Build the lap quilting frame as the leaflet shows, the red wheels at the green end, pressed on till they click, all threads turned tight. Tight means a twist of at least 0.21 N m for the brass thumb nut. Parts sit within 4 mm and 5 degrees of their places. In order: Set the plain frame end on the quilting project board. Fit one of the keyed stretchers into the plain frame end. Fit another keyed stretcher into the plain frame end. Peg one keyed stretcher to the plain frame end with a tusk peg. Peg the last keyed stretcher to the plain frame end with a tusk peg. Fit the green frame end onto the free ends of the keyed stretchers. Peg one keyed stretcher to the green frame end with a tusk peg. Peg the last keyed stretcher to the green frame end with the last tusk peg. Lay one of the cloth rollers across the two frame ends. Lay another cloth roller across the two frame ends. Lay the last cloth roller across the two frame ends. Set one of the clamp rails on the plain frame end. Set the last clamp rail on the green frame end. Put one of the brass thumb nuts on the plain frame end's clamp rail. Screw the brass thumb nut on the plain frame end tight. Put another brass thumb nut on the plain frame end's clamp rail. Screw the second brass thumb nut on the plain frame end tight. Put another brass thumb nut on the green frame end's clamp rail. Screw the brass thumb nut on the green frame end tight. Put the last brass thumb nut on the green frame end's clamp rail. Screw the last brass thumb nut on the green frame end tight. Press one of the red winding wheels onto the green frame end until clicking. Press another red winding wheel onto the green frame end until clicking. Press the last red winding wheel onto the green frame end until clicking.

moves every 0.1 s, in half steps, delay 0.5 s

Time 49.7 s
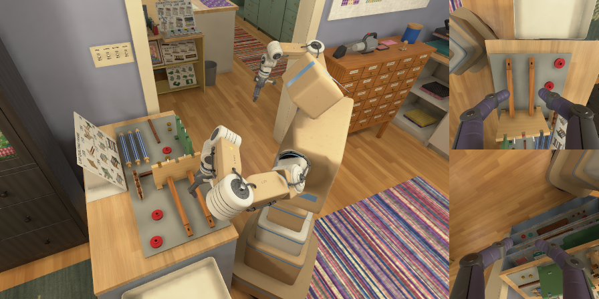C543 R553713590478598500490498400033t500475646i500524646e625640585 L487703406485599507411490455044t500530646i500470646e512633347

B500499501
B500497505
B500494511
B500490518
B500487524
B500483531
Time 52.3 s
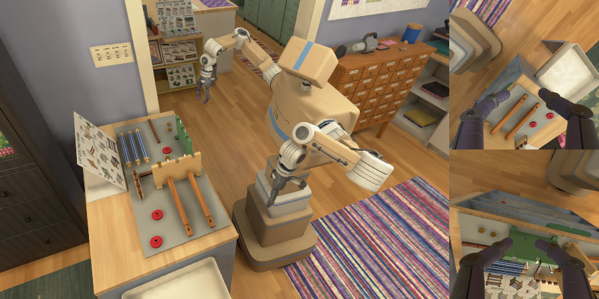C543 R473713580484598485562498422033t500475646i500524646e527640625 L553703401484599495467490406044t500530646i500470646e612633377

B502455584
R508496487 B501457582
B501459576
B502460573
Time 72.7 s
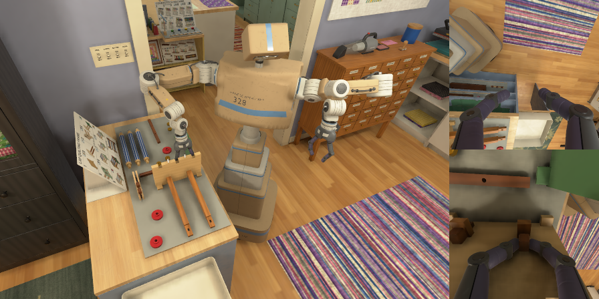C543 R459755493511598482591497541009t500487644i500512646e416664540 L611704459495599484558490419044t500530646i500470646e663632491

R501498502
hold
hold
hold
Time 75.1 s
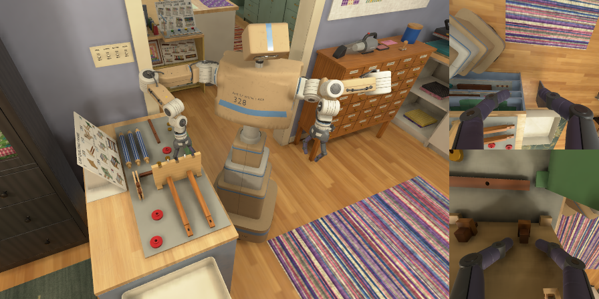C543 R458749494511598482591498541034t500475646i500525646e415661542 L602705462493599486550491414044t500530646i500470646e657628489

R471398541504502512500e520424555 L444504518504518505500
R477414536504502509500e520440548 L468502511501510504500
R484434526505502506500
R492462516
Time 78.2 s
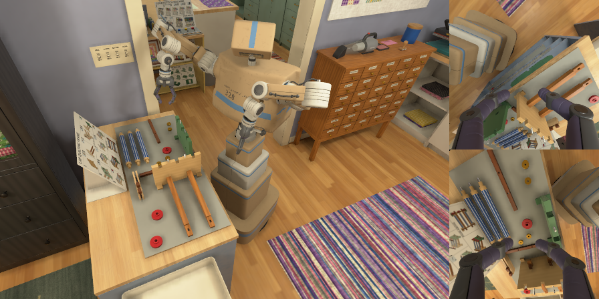C543 R426704561490599487599510500034t500475646i500525646e424630623 L523708476483598503476499403044t500530646i500470646e586625456

B510490438
B511489431
B511488429
B511488428
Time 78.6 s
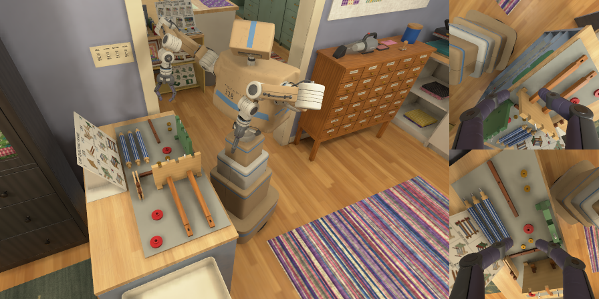C543 R426703569489599488599511494034t500475646i500525646e427630632 L517708478482598504470499405044t500530646i500470646e575625453

B510489435
B508491444
B506493458
B504495472
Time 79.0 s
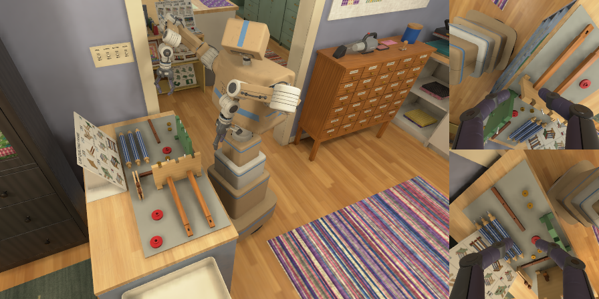C543 R422704590487599490596510476034t500475646i500525646e436630653 L495708484484598507453499412044t500530646i500470646e546625449

hold
hold
hold
hold
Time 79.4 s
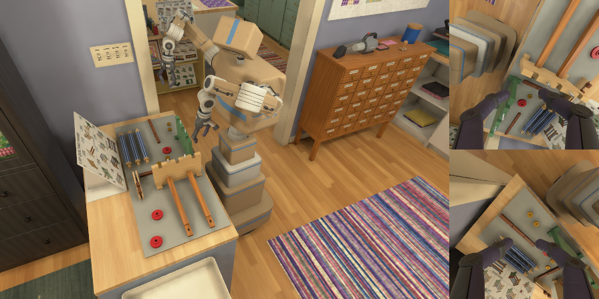C543 R422704612485599492591510459034t500475646i500525646e446630670 L475708494486598510438499421044t500530646i500470646e522625450

hold
R503500500 L503500500
R503508500e486528498 L503510500e486538488
R503524498e483548497 L502526499e476576478
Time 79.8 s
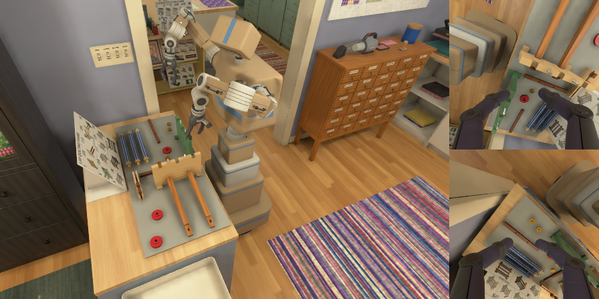C543 R423703616485599493589510456034t500475646i500525646e448630672 L472708496486598511436499423044t500530646i500470646e519625450

R502542499e488554497 L502542499e471600477
R502548499e493548497 L502548499e471598484
R503550500e494548499 L504550499e473596487
R504540499e496544498 L504542499e477584492
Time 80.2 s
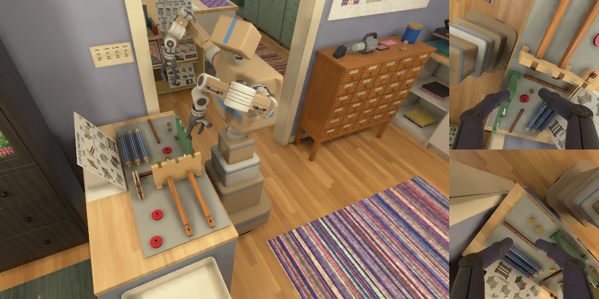C543 R423704616485599493589510456034t500475646i500525646e448630672 L472709496486598511436499423044t500530646i500470646e519625451

R504526499e500536497 L503528500e488558497
Re502520496 L503512500e496526501
hold
L503496500
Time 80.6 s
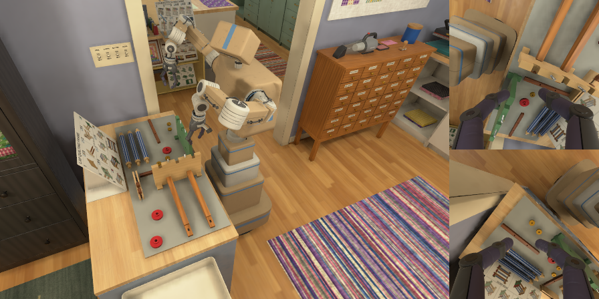C543 R423712616485599493589510456034t500475646i500525646e445641672 L472717496486598511436499423044t500530646i500470646e514643446

hold
hold
L490502527503508500500e486490515
L477506556504518502500e473474534
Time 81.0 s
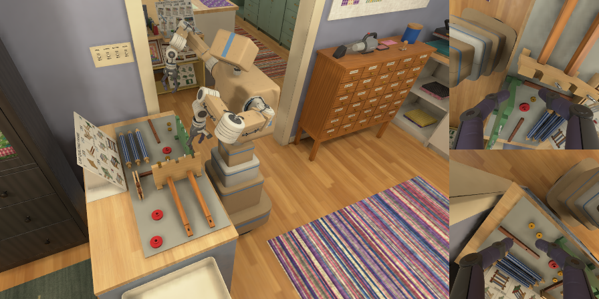C543 R423719616485599493589510456034t500475646i500525646e446648672 L472724496486598511436499423044t500530646i500470646e511655445

L465508582505526504500e462466553
L459508594508530504500e453476558
L455510602509532506500e444496563
L457510600510532507500e444510563
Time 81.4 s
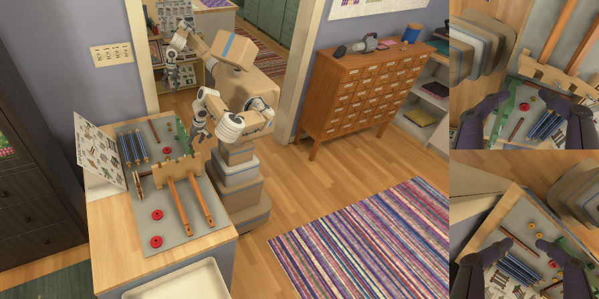C543 R423718616485599493589510456034t500475646i500525646e445648672 L472723496486598511436499423044t500530646i500470646e511655445

L459512597510530507500e449516562
L463510589509528506500
L470506568506520505500
L481502548506514505500
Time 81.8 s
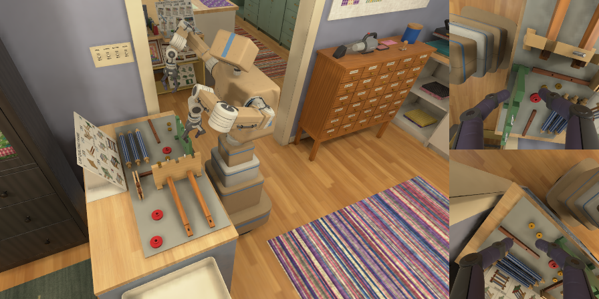C543 R423718616485599493589511456034t500475646i500525646e445648672 L465725512487598516424500435044t500530646i500470646e503649455

L492500523505508504500
hold
hold
hold
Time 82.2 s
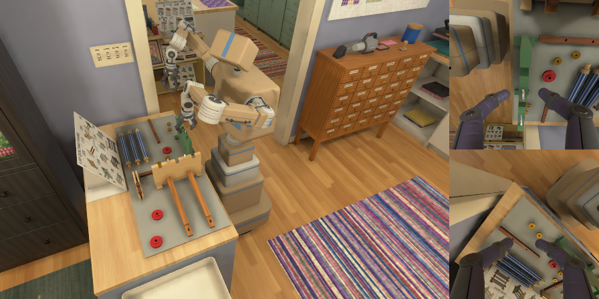C543 R423718616485599493589510456034t500475646i500525646e445648672 L455728534488596526411501455044t500530646i500470646e491651471

L501514504
L499532508
L497542512
L497542512
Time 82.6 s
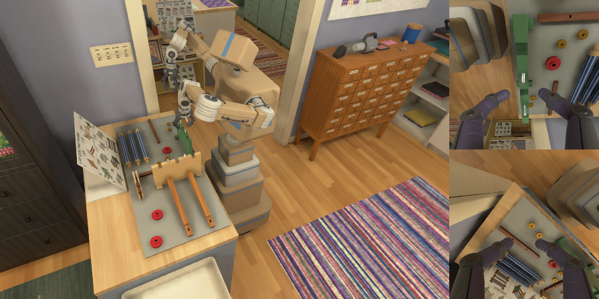C543 R423718616485599493589510456034t500475646i500525646e445648672 L452729538488595528409500460044t500530646i500470646e490652473

L497540512
L498540511
L497536510
L499532508
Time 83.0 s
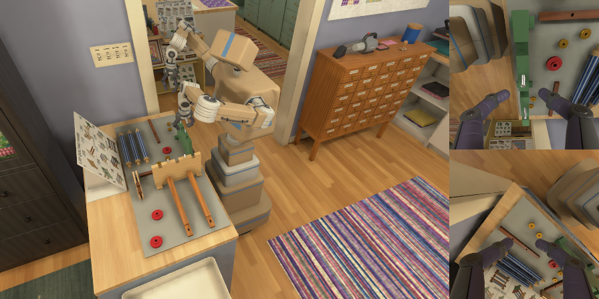C543 R423718616485599493589510456034t500475646i500525646e445648672 L452732539488595529409500459044t500530646i500470646e489655473

L501516504
L503504500
hold
hold
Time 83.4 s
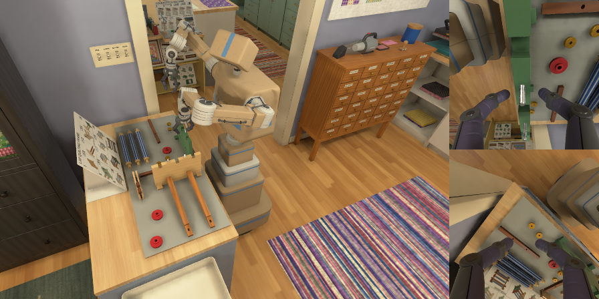C543 R423718616485599493589510456034t500475646i500525646e445648672 L451742542488595529409500460044t500530646i500470646e485662477

Lt500496500i500505500
hold
Lt500496500
Lt500496500i500505500
Lt500496500i500505500
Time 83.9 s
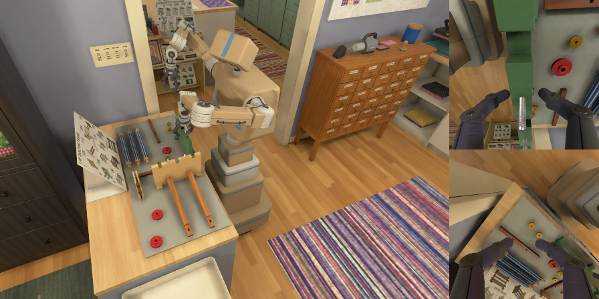C543 R423718616485599493589510456034t500475646i500525646e445648672 L450746543488595529409500459044t500530646i500470646e484664477

Lt500496500
Lt500496500i500505500
Lt500496500i500505500
Lt500496500
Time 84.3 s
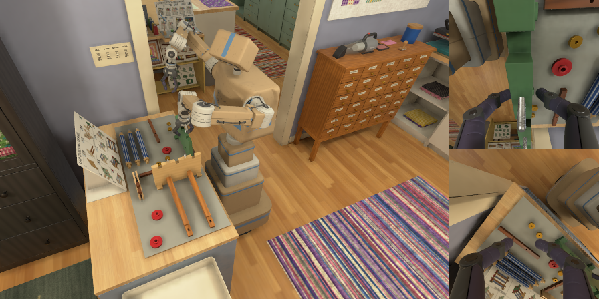C543 R423718616485599493589510456034t500475646i500525646e445648672 L450746543488595529409500459035t500526646i500474646e484664477

Lt500496500i500505500
Lt500496500i500505500
Lt500496500
Lt500496501i500499500
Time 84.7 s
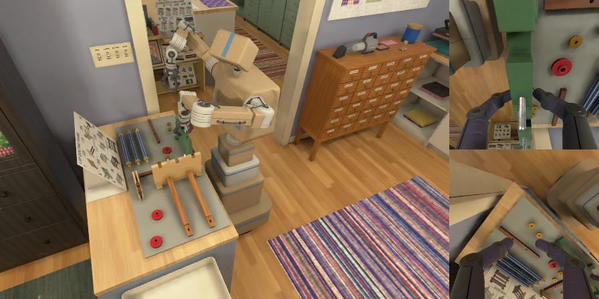C543 R423718616485599493589510456034t500475646i500525646e445648672 L450746543488595529409500459024t500521646i500481646e484664477

Lt500496499i500508497
Lt500485493i500525488
Lt500476486i500539477
L503494500t500473483i500542472
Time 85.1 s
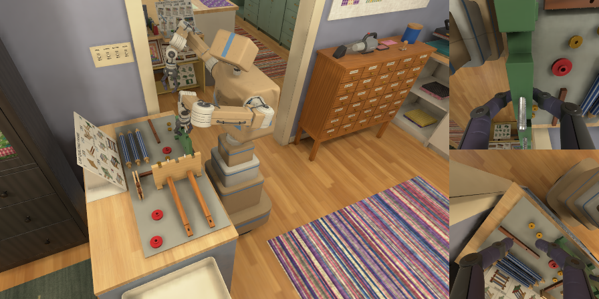C543 R423718616485599493589510456034t500475646i500525646e445648672 L450746543488595529409500459016t500517646i500484647e484664477

L502472499t500472484
L500442497500498500500i500541473
L496410488498492501500
L491390477497486500500e527430500
L486380471499482498500e533428501
L483376470499480498500e535430504
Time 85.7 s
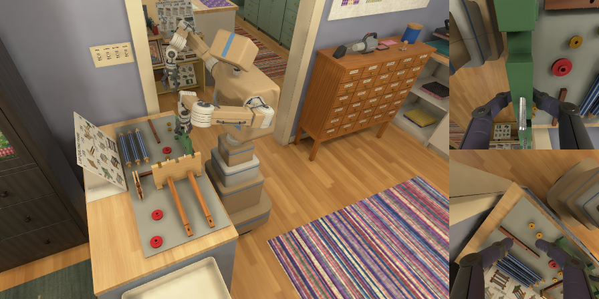C543 R423718616485599493589510456034t500475646i500525646e445648672 L450744543488595528409500459011t500513645i500486646e484663477

L482378468499480498500e533434515
L482376468499478498500e540428525
L482378468499478498500e544426537
L481380464497476500500e548426549
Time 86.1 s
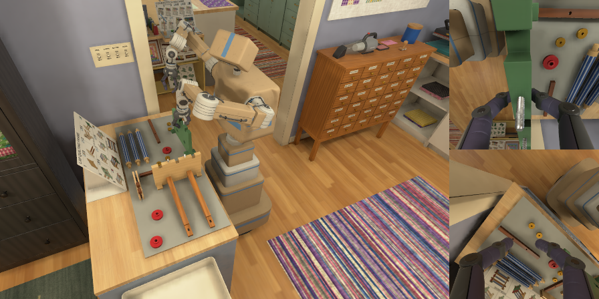C543 R423718616485599493589510456034t500475646i500525646e445648672 L448724539486595526413500451011t500513645i500486646e490650477

L473398453497468500500e540442552
L466424443497460500500e529462550
R502498499 L466454443498462501500e511482536
L473480453498470501500e500498520
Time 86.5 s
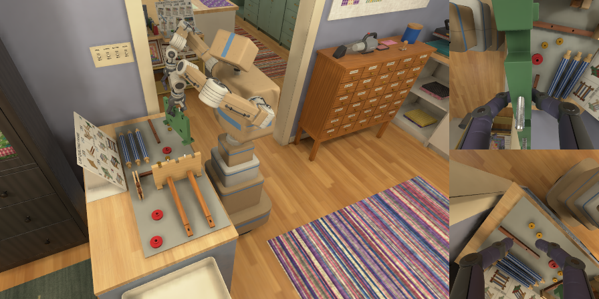C543 R423718616485599493589510456034t500475646i500525646e445648672 L444702534484596523420501440011t500513645i500486646e495639479

L487494472500484500500e494504509
L499496488500494500500e496502505
hold
L504496499498500501500
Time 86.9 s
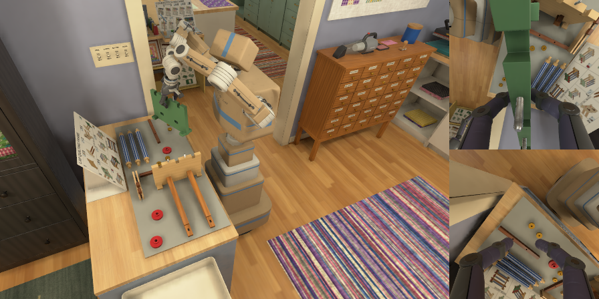C543 R423718616485599493589510456034t500475646i500525646e445648672 L438684523480596518437501423011t500513645i500486646e504627488

L504496499
B500501500
B500508505
B498522513
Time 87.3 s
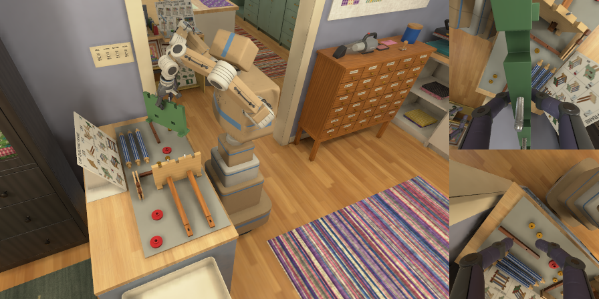C543 R423719616485599493589510456034t500475646i500525646e445648672 L435683519478596515445501417011t500513645i500486646e504626491

B497537522
B496549529
B495556534
B495555534
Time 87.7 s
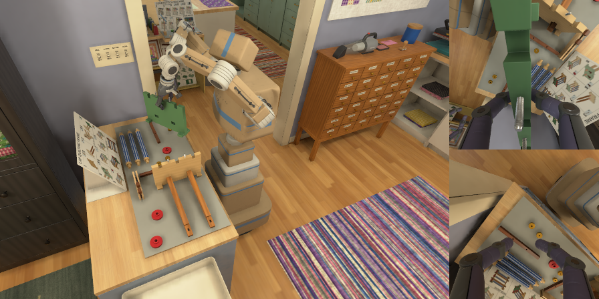C543 R423719615485599492589510456034t500475646i500525646e445648670 L435683518478596514445500416011t500513645i500486646e505626489

B496551531
B497542525
B498527516
B499513508
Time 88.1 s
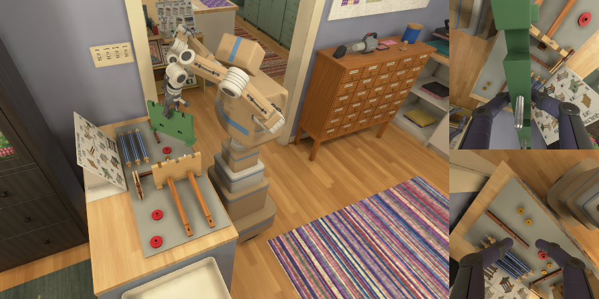C543 R428718593485599492592511463034t500475646i500525646e446647654 L447683496477596513451500413011t500513645i500486646e516626476

B501512508
B502523514
B504539523
B505550530
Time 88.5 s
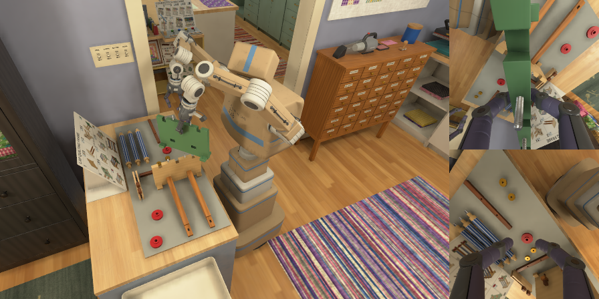C543 R437718566486599491595511470034t500475646i500525646e450648626 L464683471475596512458500409011t500513645i500486646e536626456

B505556533
B505557534
B505551531
B504539524
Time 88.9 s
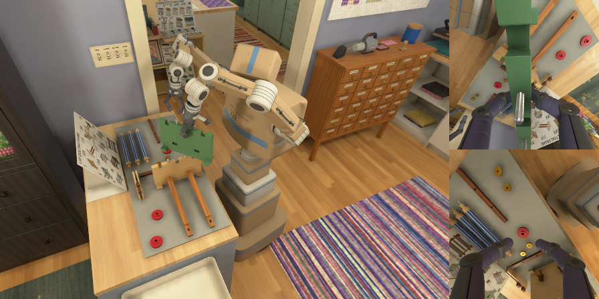C543 R439719555487599489596510474034t500475646i500525646e451647613 L469683462476597509462500408011t500513645i500486646e544626446

L499496508 B503526516
hold
hold
hold
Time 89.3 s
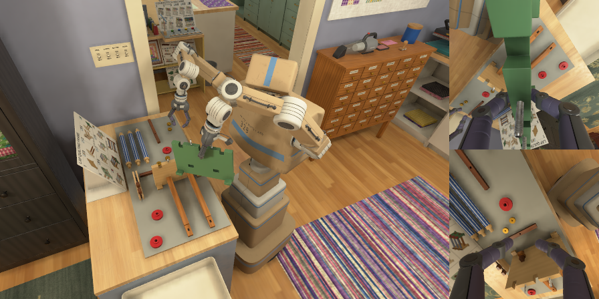C543 R449718525487599489598511483034t500475646i500525646e454647590 L487683435474596508470500405011t500513645i500486646e559626430

hold
hold
R509500461499494498500t500497500i500503500e499480468 L503522480501492502500
R507506428498486497500t500495500i500505500e494470437 L498552470501482502500
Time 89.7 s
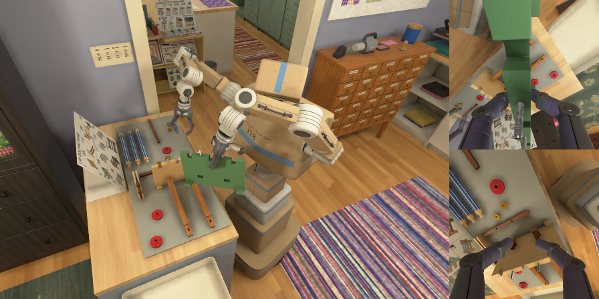C543 R453718514488599489599511486034t500475646i500525646e457648575 L495683426474596507474500404011t500513645i500486646e569626422

R508512398499482496500t500495500e489472409 L492580454501474502500
R509512383496478495500e488484395 L488592447501470502500
R512510373495476494500e492492390 L490598445501468502500
R511504376494476495500e499496392 L490596448500466503500
